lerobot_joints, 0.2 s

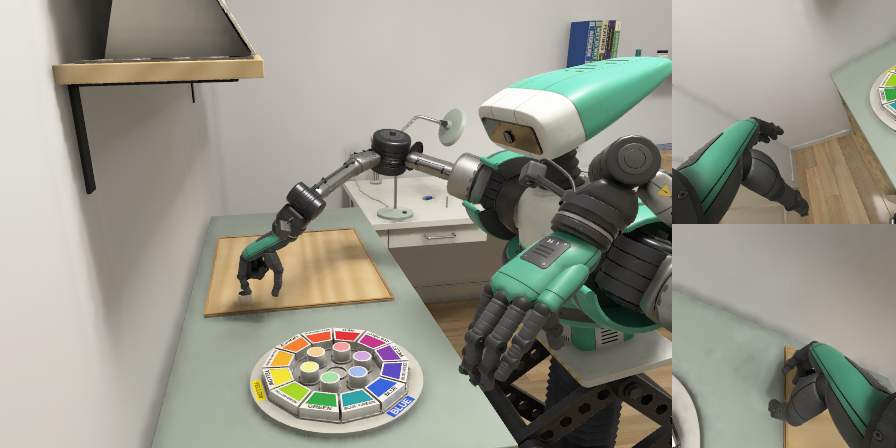R joints 121 44 -111 99 67 -71 80, 616 -187 85, 0 1 -100, 94 -34 -1, 28, tips 15 17 124, 15 76 126, 6 44 74, -10 40 66, -21 39 60. L joints 123 106 -65 135 92 -100 43, 336 386 255, 0 0 -100, -96 -29 0, 96, tips 15 12 123, 21 -106 124, 4 -106 125, -13 -107 122, -28 -104 102. Torso joints 186. Base. Camera 586 853 570, -12 -94 -32, -99 14 -2
{"right_j1.pos": 121.1, "right_j2.pos": 43.6, "right_j3.pos": -111.0, "right_j4.pos": 98.5, "right_j5.pos": 66.5, "right_j6.pos": -71.2, "right_j7.pos": 80.0, "right_grip.pos": 29, "right_thumb_x.pos": 15.0, "right_thumb_y.pos": 17.1, "right_thumb_z.pos": 124.0, "right_index_x.pos": 14.8, "right_index_y.pos": 76.3, "right_index_z.pos": 125.7, "right_middle_x.pos": 6.3, "right_middle_y.pos": 43.8, "right_middle_z.pos": 73.8, "right_ring_x.pos": -9.9, "right_ring_y.pos": 40.4, "right_ring_z.pos": 66.1, "right_little_x.pos": -21.1, "right_little_y.pos": 38.9, "right_little_z.pos": 59.5, "left_j1.pos": 122.9, "left_j2.pos": 106.2, "left_j3.pos": -65.2, "left_j4.pos": 135.0, "left_j5.pos": 91.9, "left_j6.pos": -99.8, "left_j7.pos": 42.6, "left_grip.pos": 100, "left_thumb_x.pos": 15.1, "left_thumb_y.pos": 12.0, "left_thumb_z.pos": 123.1, "left_index_x.pos": 21.1, "left_index_y.pos": -105.7, "left_index_z.pos": 124.2, "left_middle_x.pos": 4.0, "left_middle_y.pos": -106.2, "left_middle_z.pos": 125.3, "left_ring_x.pos": -12.5, "left_ring_y.pos": -106.9, "left_ring_z.pos": 121.5, "left_little_x.pos": -28.1, "left_little_y.pos": -104.4, "left_little_z.pos": 102.2, "t1.pos": 185.7, "forward.pos": 0.0, "left.pos": 0.0, "turn_left.pos": 0.0}

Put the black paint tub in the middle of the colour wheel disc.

{"right_j1.pos": 120.8, "right_j2.pos": 47.7, "right_j3.pos": -112.6, "right_j4.pos": 93.2, "right_j5.pos": 67.4, "right_j6.pos": -66.2, "right_j7.pos": 71.8, "right_grip.pos": 29, "right_thumb_x.pos": 15.1, "right_thumb_y.pos": 17.2, "right_thumb_z.pos": 124.1, "right_index_x.pos": 14.8, "right_index_y.pos": 76.2, "right_index_z.pos": 125.6, "right_middle_x.pos": 6.3, "right_middle_y.pos": 43.9, "right_middle_z.pos": 74.0, "right_ring_x.pos": -10.0, "right_ring_y.pos": 40.1, "right_ring_z.pos": 65.3, "right_little_x.pos": -20.8, "right_little_y.pos": 39.0, "right_little_z.pos": 59.7, "left_j1.pos": 122.9, "left_j2.pos": 106.1, "left_j3.pos": -65.0, "left_j4.pos": 134.9, "left_j5.pos": 91.9, "left_j6.pos": -100.0, "left_j7.pos": 42.6, "left_grip.pos": 100, "left_thumb_x.pos": 15.1, "left_thumb_y.pos": 12.0, "left_thumb_z.pos": 123.1, "left_index_x.pos": 21.1, "left_index_y.pos": -105.7, "left_index_z.pos": 124.2, "left_middle_x.pos": 4.0, "left_middle_y.pos": -106.2, "left_middle_z.pos": 125.3, "left_ring_x.pos": -12.5, "left_ring_y.pos": -106.9, "left_ring_z.pos": 121.5, "left_little_x.pos": -28.1, "left_little_y.pos": -104.4, "left_little_z.pos": 102.2, "t1.pos": 185.1, "forward.pos": 0.0, "left.pos": 0.1, "turn_left.pos": 0.0}
